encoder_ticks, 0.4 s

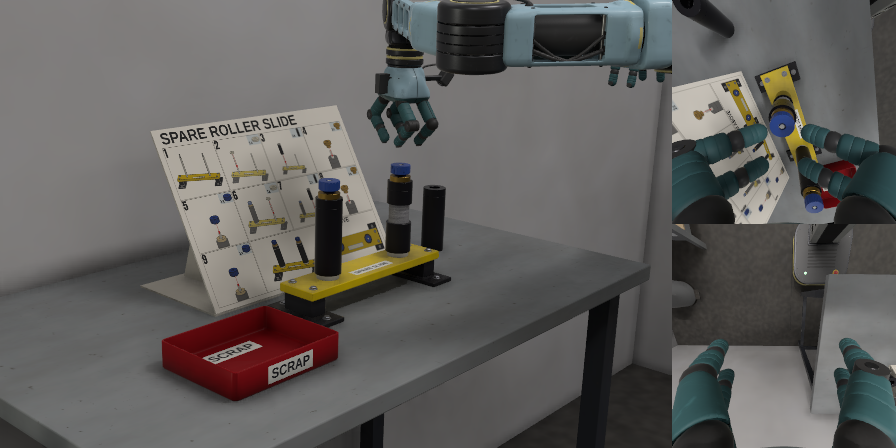R joints -7 120 16 125 -61 79 129, 368 -300 316, 0 0 -100, 0 100 0, 112, tips 19 -66 131, 19 66 131, -19 66 131, -19 -66 131. L joints 87 55 -84 96 -92 93 -159, 502 263 231, 0 0 -100, -93 36 0, 28, tips 19 22 109, 19 -22 109, -19 -22 109, -19 22 109. Torso joints 814. Base. Camera -435 1472 523, 64 -72 -27, -74 -67 2
1967,3411,2234,3476,1351,2949,3515,112,19,-66,131,19,66,131,-19,66,131,-19,-66,131,3037,2669,1090,3143,1005,3107,234,28,19,22,109,19,-22,109,-19,-22,109,-19,22,109,814,0,0,2048

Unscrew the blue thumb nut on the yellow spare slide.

1966,3411,2234,3476,1351,2949,3515,112,19,-66,131,19,66,131,-19,66,131,-19,-66,131,2998,2665,1072,3138,979,3062,187,26,19,22,110,19,-21,109,-19,-21,109,-19,21,109,814,0,0,2048
